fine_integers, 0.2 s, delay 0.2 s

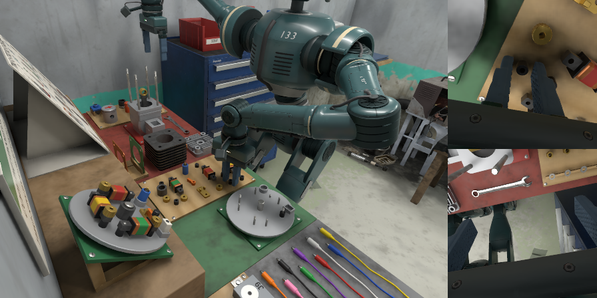R 356 -322 259, 0 0 -100, 0 -100 0, 110. L 379 149 17, 0 0 -100, 25 -97 0, 22. Base. Camera 805 614 525, -54 -64 -54, -78 62 5
35646,-32200,25942,-31415,12,-7,11000,37894,14872,1718,-31137,-4029,-26,2194,0,0,0

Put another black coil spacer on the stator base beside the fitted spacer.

35642,-32203,25942,-31416,12,-6,11000,37896,14877,1460,-31144,-4030,-35,2194,-18,18,1
